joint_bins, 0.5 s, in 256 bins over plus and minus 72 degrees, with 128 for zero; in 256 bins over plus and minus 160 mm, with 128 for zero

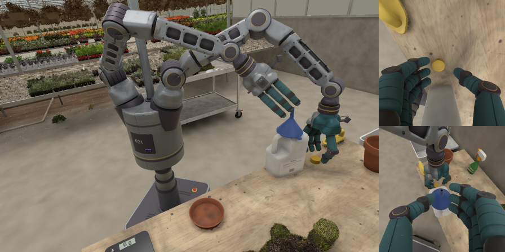R joints -54 67 39 83 135 -23 -92, 109 763 369, -20 67 -72, 94 32 4, 41, tips 0 -36 231, 37 34 234, 0 34 234, -37 34 234. L joints -62 -43 -136 82 -38 48 138, 19 956 68, 1 0 -100, 91 42 1, 70, tips 0 51 232, 37 -48 234, 0 -48 234, -37 -48 234. Torso joints 241. Camera 1056 691 784, -81 -34 -49, -33 94 -10

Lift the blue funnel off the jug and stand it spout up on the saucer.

125 133 126 123 127 129 128 18 128 138 128 128 117 128 128 117 128 128 117 128 128 128 128 128 128 128 128 89 128 128 128 128 128 128 128 128 128 128 128 128 128
